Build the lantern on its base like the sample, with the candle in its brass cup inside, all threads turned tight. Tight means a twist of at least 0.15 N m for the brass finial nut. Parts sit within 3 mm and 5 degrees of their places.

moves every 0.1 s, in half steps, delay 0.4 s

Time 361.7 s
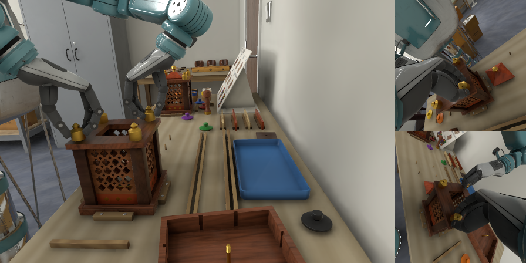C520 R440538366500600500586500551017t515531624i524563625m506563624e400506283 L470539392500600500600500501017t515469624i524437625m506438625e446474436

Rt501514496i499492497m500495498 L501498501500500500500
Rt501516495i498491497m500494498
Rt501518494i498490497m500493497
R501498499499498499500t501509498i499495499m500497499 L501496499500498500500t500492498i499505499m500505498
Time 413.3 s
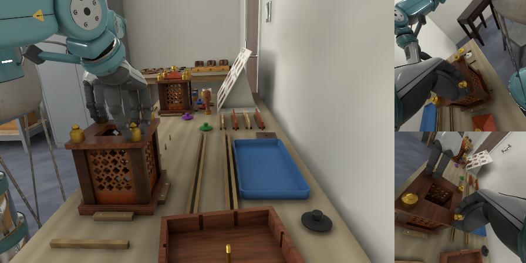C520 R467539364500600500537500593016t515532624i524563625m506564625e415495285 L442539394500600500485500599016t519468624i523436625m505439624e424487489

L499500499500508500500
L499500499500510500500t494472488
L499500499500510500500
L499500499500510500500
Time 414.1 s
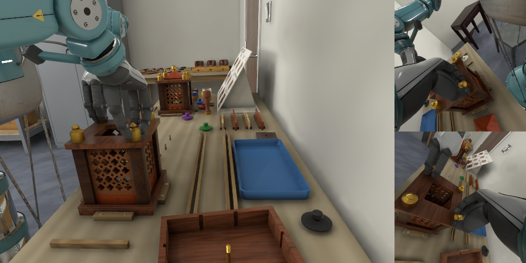C520 R467539364500600500537500593016t515532624i524563625m506564625e415495285 L442539394501600500497500600016t518468624i523436625m505440624e425486488

L499498499501518501500
L499500499500514500500
L499500499500510500500
L500500500500498500500t494473488i498517494m501510496
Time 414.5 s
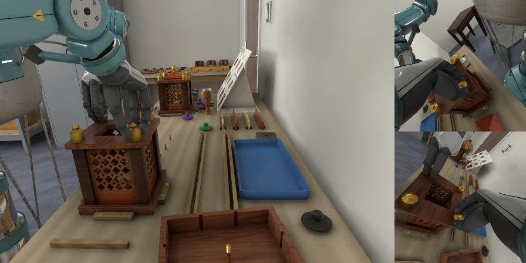C520 R467539364500600500537500593016t515532624i524563625m506564625e415495285 L442539394501600499505501600016t517468624i523436625m505440624e426485487

hold
hold
hold
Lt508479492i497519493m499510495
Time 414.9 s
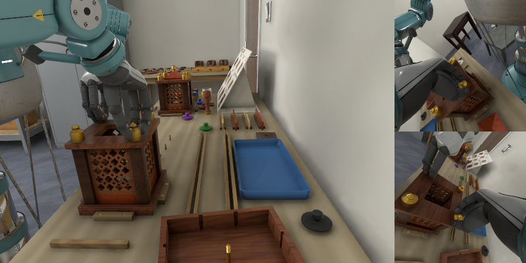C520 R467539364500600500537500593016t515532624i524563625m506564625e415495285 L442539394501600500513500599016t517468624i523436625m505440624e427484486

R500500500500502500500t502522492i497488496m500488495 Lt515485495i498516495m499510495
R500498500500510500500t503525490i497487495m500487494 Lt513490498
R500498500500520500500t503528488i497485494m500485493 Lt513492499
R501500499499524499500t504528489i498485495 Lt511494499i498513496m499511495
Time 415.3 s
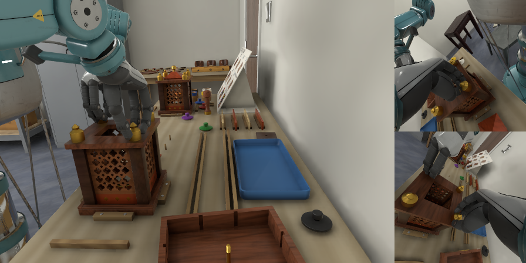C520 R467539364500600500537500593016t515532624i524563625m506564625e415495285 L442539393501600499511501599000t503452616i523439625m506443623e427485486

R501500499499524499500 Lt511496500i498511496m499510496
R501502499500524500500 Lt510499502i498510497m500509497
R503502500500526500500 Lt510502502i498509497m500508497
R503500500499526501500 Lt510504503i498507498m500507497
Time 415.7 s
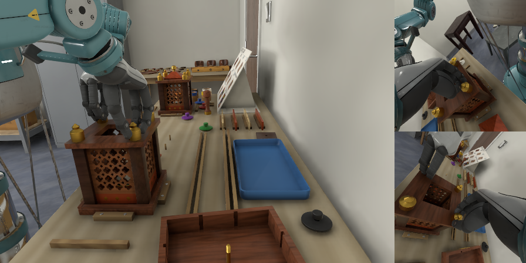C520 R467539364500600500545500589016t514532624i524563625m507564625e414495285 L442539393501600499511501599000t506448617i524441625m506442624e428485486

R503500500499526501500 Lt510507504i498506498m499506497
R503500497499526499500t509528488i497488495 Lt509509505i499505499m500505498
R503500497499524499500 Lt509510506i499504499m500504499
R503502497500518500500 Lt509511505
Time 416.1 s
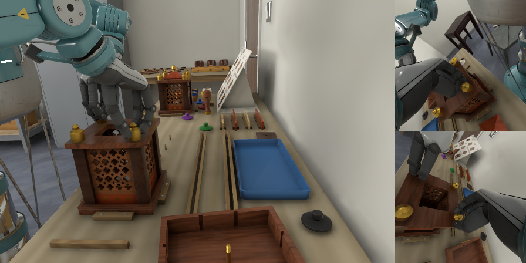C520 R467539364500600500560500580016t512532624i525561625m507564625e413497285 L442538393501600499511501599000t506448617i525441625m507442626e428485486

R503500497500514500500 Li499503499m499503499
R503500497499512499500t512528488 Lt509512505
R504500499499510499500 Lt509513505
R504500499500510500500 Lt509513506i500502499
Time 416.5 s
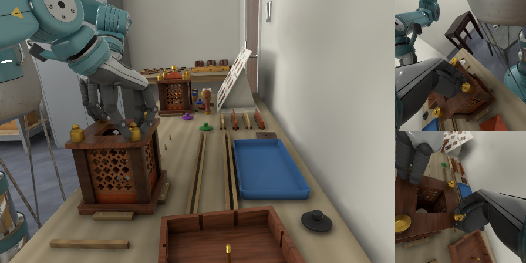C520 R467539365500600500571500570015t510533623i525561624m507565625e411500287 L442538393501600498511501599000t506449618i524441626m507441626e428484486

R499500501500498500500 L500500503500500500500m500502499
hold
Rt513528488i496487495m498483492 L499504504m500502499
Lm500502499
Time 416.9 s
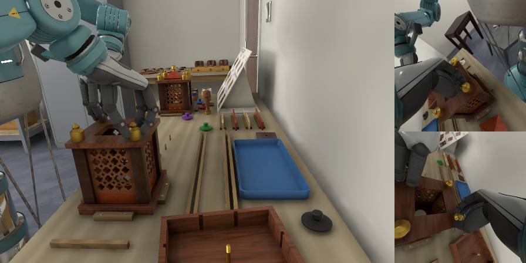C520 R467539365500600500576500565015t511533623i525561625m507565625e410501287 L442538393501600498511501599000t506450618i524441626m506441626e428484486

hold
R501500501t510520493i498491497m500488495 Lm500501499
R501498501500498500500t503506499i500497499m500496499 L496506507501494501500t506512504i500498501m500498500
R501496501500492500500t500499500i500501500m500501500 L493504507501488501500t506515503i500493500m500493500
R503498500500486500500i500502500m500502500 L489506511503478503500t505518503i500491500m500490500
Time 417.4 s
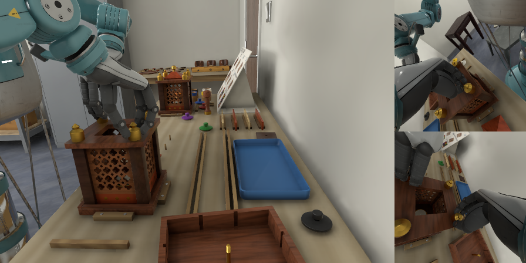C520 R466539365500600500574499567015t511533623i524561625m506564625e410501287 L443537392502600498511502599000t509454621i524443625m506442626e428484486

R504502499499480501500t500499499i500502500m500502500 L486508511503464503500t507517503i500492500
R504502499500478500500t500499499i500503500m500503500 L487510507501446504500t509514502
R501500499500478500500t500499499i500503500 L494506503500440503500t508508501
R500500500500486500500t500499500m500501500 L501500501500458500500t502501500
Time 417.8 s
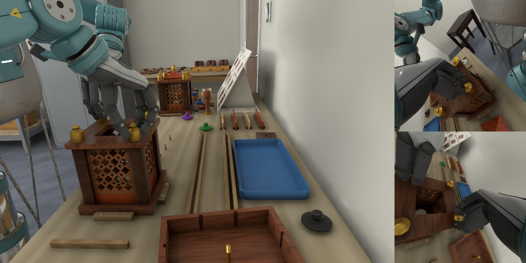C520 R467539365500600500571500570019t511530624i525562625m506565625e411500287 L443537392502600498506502600008t509462622i524439625m506439625e428485486

Ri500501500 Lt499498500
Rt501498500 Lt498496500
Rt502499501i500501501
Rt504499501i499502501 Li500501500
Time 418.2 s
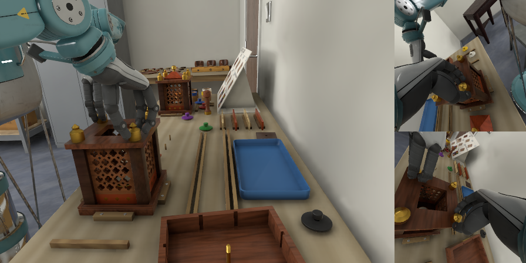C520 R467539364500600500560500580024t511528623i525565625m506568625e412498286 L441538394500600499471501596030t517478625i524433626m506432625e423488489

Rt503505501i499496501m500494500 Lt500494500i500506500m500506500
R500498500t502510500i499495500m500489500 L500498500m500510500
R499500499t501505500i500494500m500495500 L500500500t500494500i500506500m500505500
Rt501499500i500493500m500500499 L503506500t500500499i500506500m500500499
R497502500t502513496i499493498m500494497 L504508501t501486496i499506498m500506497
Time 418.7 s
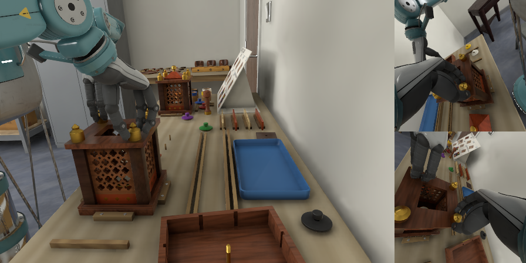C520 R467539364500600500560500580026t513526624i525567625m506568625e413497286 L441538394501600499468501595027t516474625i524433626m506432625e422490489

Rt503525491i498488495m500488494 Lt502475491i498510496m499511495
R499502499t504532487i497485493m499484493 L501504501t503467487i497514494m499515494
Lm499513494
L503502500500506500500m500513494
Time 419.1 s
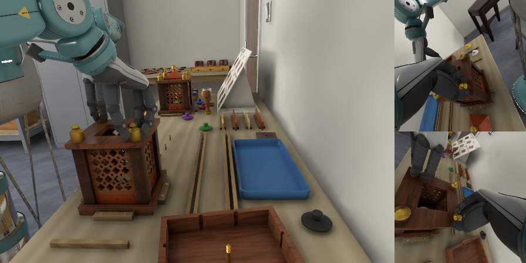C520 R467539364500600500560500580020t515529625i524563626m506564626e413497286 L441538394501600499468501595019t516472625i525439626m506437626e422490489

Rt503525490i497487495m500487494 L503502500500514500500
L503502500500520500500
L503502500500524500500
L501502499500524500500
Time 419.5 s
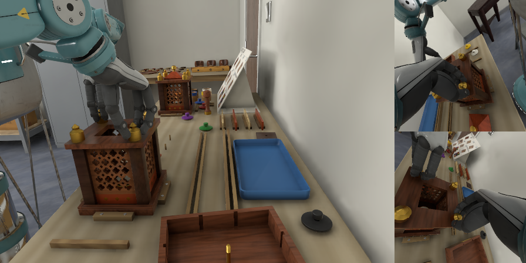C520 R467539364500600500560500580016t515531624i524562625m506562625e412497285 L441539394501600499468501595016t515470624i525440625m506439625e422490489

L500502500500524500500t500470488
L500502500500524500500
L500502500500526500500
L499502499500522500500t496471488i496516494m499511495
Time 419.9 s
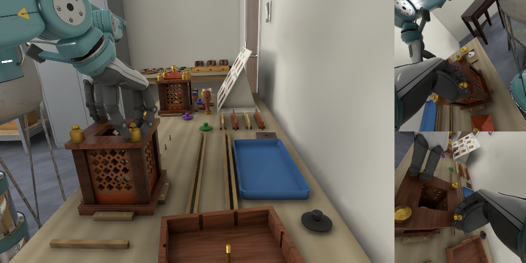C520 R467539364500600500560500580016t515531624i524562625m506563625e412498285 L441539394500600499481501598016t518469624i525439625m506439625e423487489

L499502499500514500500
L497502500500510500500
L500502500500510500500t494472489
L500502500500510500500
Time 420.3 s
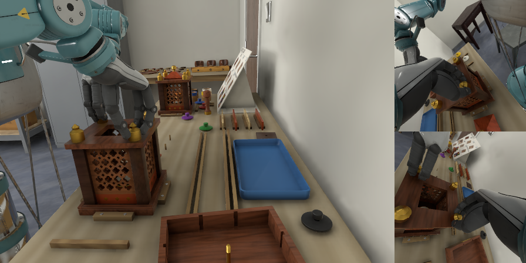C520 R467539364500600500560500580016t515531624i524562625m506563625e412498285 L442539394500600499497501600015t521469624i525438626m506440624e426485488

L500502500500508500500t493471488
L500502500501508499500
L500502500501510499500t491472488
L499502499500510500500
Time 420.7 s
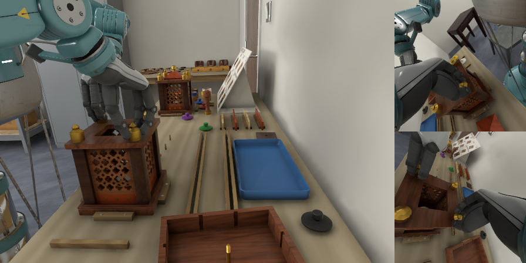C520 R467539364500600500560500580016t515531624i524562625m506563625e412497285 L442539394500600499506501600015t521469624i523438626m505441624e427485487

L500500500500498500500
L500500500500494500500t489472488
hold
Rt502525491m500487495
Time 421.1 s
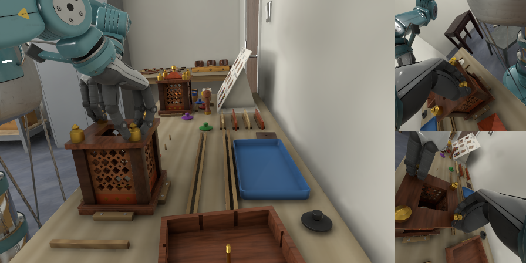C520 R467539364500600500560500580016t515531624i524562625m506563625e412498285 L442539394501600499511501599015t522469624i523437626m505441624e427484487

hold
R500500500t501515496i499492498m500493498 Lt496485495i499510497m501506498
R500498500t500501500i500499500m499499500 L500498500t499499500i500501500m500501500
Rt500499500i500501500m499501500 Lt500501500i500499500m500499500
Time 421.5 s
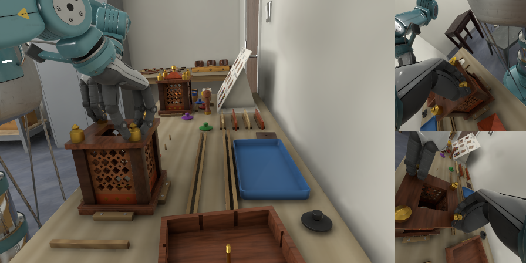C520 R467539364500600500560500580016t515531624i524562625m507563625e412498285 L441539394501600499509501600015t521469624i523437626m505441624e427484487

Rt500499500i500502500 Lt499501500i500498500m500498500
R500498500t500499499i499502499m500502499 L500498500t499501500i500498500m500498500
Rt500498499i500502499m500502499 Lt499502500i500498500m500497500
R500488500t500492500i500508500m500508500 L500490500t497508500i500493500m500491500
R500470500 L500474500t495509500m501490500
R497456500 L503460500t495506500i500495499
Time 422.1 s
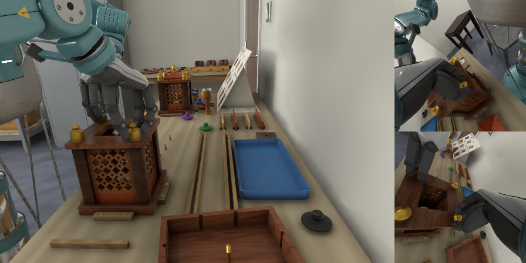C520 R467539364500600500560500580021t515529625i524564626m506565626e413497285 L442539394501600499510501600019t521471624i523435626m505438625e427484487

R489452500 L508452500m501497500
R466460502500498500500 L527456499
R432480505500496500500t501500500 L558468496m501500500
R407500505500496500500 L584484494501500501500
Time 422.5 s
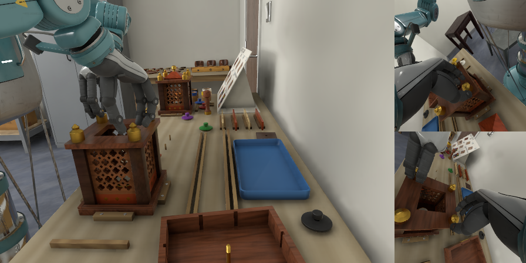C520 R467535364500600500560500580034t515522624i524571625m506572625e413496285 L442535394501600499510501600034t518478625i524429626m505429625e428483487

R397510506500496500500 L599494493
R407512505500496500500 L596500493
R431510503500496503500 L581504494
R458508502 L555514496501500499500
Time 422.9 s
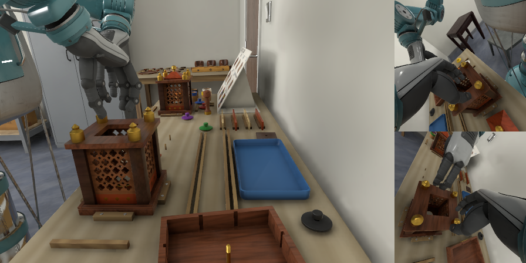C520 R457529365500600500558500581036t515521624i524572626m506573625e412495283 L450527394501600499510501600037t516479625i524428625m506428625e431479486

R482506501 L530524499
R496506501500498500500 L508526500
L500516500
L500508500
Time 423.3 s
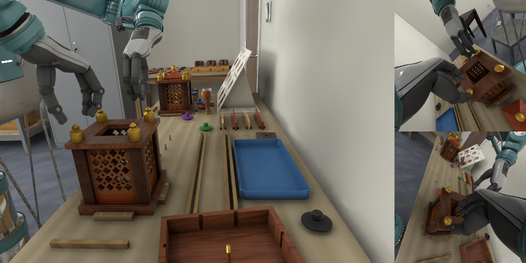C520 R440530366500600500556500583036t515521624i524572626m506573625e405498279 L468528392500600500510500599037t516479625i524428625m507428625e436479478

hold
hold
hold
R500508500500496500500t500505500i500496500m501495500 L499508501500496500500t499495500i500504500m500504500
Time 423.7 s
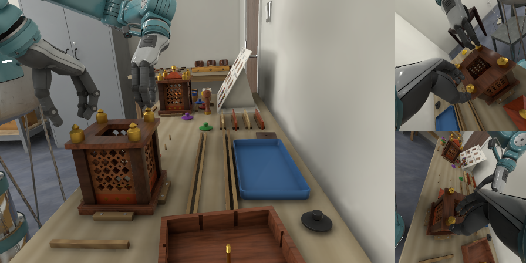C520 R439531366500600500555500583036t515521624i524572626m506573625e404499278 L470532392500600500510500600037t516479625i524428625m507428625e437480475

R500516500500492500500t500507499i499496499m500496499 L499516501500492500500
R500524500500488500500t500502500i500498500m500498500 L496524501500488500500i500504500e494504508
R500528500500486500500t500504499i500497499m500498499 L497528500500484500500t500494499m500502500
R501526499500484500500t501511497i499494499m500494498 L497526500500484500500t500499500
R500520500500484500500t500501500i500499500m500499500 L497520500500484500500
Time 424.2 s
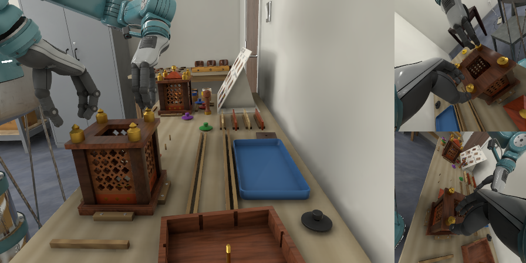C520 R439532366500600500555500584035t515522624i524572626m506572625e404499278 L470532392500600500509500600035t515479625i524428625m507429625e436481475

R500512500500484500500t500506499i500498500m500497500 L497512500500484500500
R500508500500486500500t499494502i501503501m500502502 L500508500500486500500
R501504499500492500500t499494502 L500504500500490500500
Rm500502501
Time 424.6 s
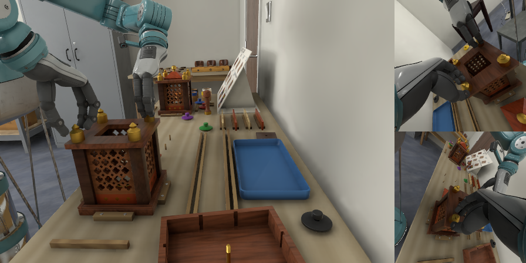C520 R439537366500600500546500589023t516529623i524567625m506567624e403499277 L470538392500600500499500600025t515472624i524432625m507432625e435482477

Rt500498500m500501500
hold
hold
Rt500507500i500494500m500494500 L500498500t500495500i500505500m500505500
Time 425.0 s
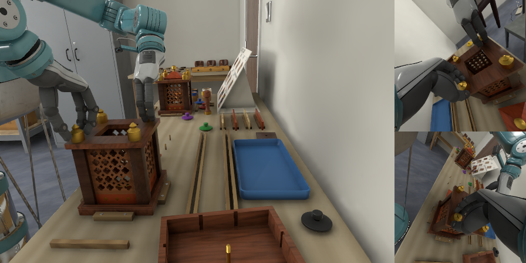C520 R439539366500600500538500593025t515527624i524567625m506567626e403498277 L469540392500600500489500599026t515474624i524432625m507433625e434483478

R500498500500498500500t500511500i500489500 Li500510500m500510500
R500500500t500507500i500494500m500494500 Lt500495500i500510500m500505500
R500502500t500501500i499498500m500498499 Lt500499500i500500499m500500499
Rt501511496i498494497m500493496 Lt501487496i499503498m499504497
Rt502522492i497488496m499488495 Lt503476491i498508496m499509495
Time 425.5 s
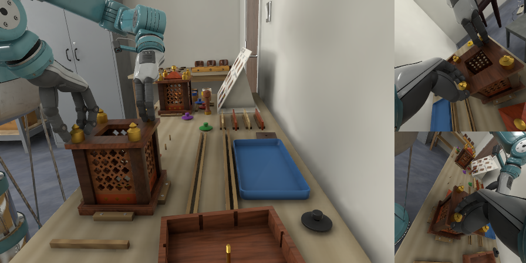C520 R439539366500600500538500593022t515528624i524566626m506566626e403498277 L469539392500600500489500599022t515472625i524434625m507435625e434483478

Rt503530487i497484494m499485493 Li498510497
R500500500500502500500m499485493 L499500499500502500500i498511496m500511496
Rt503530487i498484494m500484493 L500500497500510500500i498512496
L500500497500518500500t502478492
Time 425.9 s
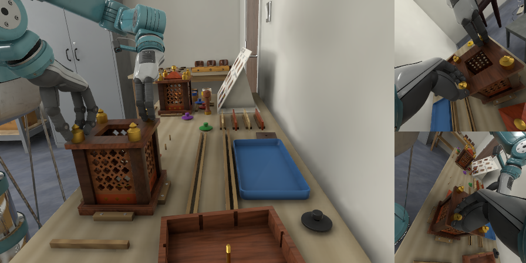C520 R439539366500600500537500593017t515531624i524563626m506564625e404498277 L469539392500600500489500599018t515470624i524436625m506437625e434483478

L499498499500522500500t502477492
R500500500 L499498499500524500500t502474490i498513496m499511496
L499500499500524500500t501471488i498514495m499512495
L499500499500524500500t500470488i498515495
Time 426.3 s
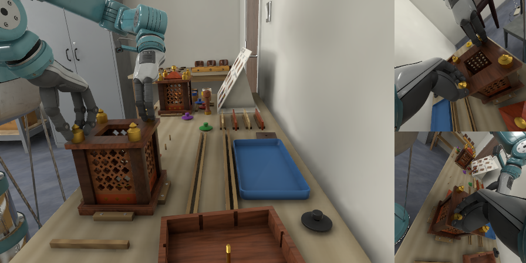C520 R439539366500600500538500593016t515532624i524562625m506563625e404498277 L469540392500600500493500600017t516469624i524437625m506438624e434483478

Rt503529488i496485495m499485494 L499500499500524500500
L499500499500524500500
L497500500500520500500
Rt503528488 L497500500500514500500
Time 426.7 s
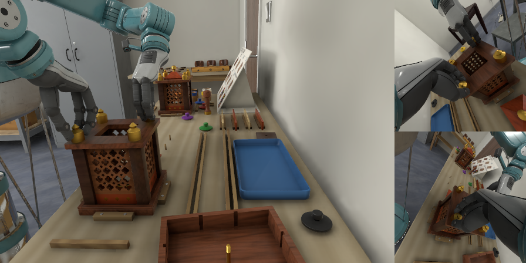C520 R439539366500600500538500593015t515532624i525562625m507563625e403498277 L469539392500600500510500600016t518469624i524437625m505439624e435483475

L497500500501510501500t497471487
Rt503527489i497485495m499486494 L497500500501508501500
L497500500500508500500
L497500500500508500500t495472488
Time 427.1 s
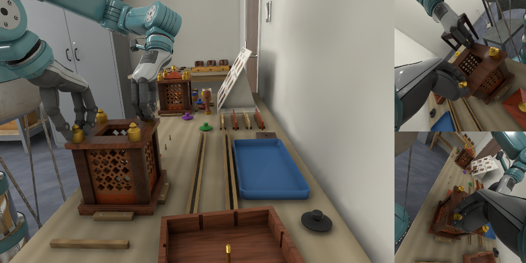C520 R439539366500600500538500593016t515532624i524562626m507564626e403498277 L470539392501600500524500597015t519468624i524436625m505440624e437483472

L496500499500510500500
L497500500501510501500
L497500500501510501500
Rt503526490i498486495 L497500500500508500500t494472488
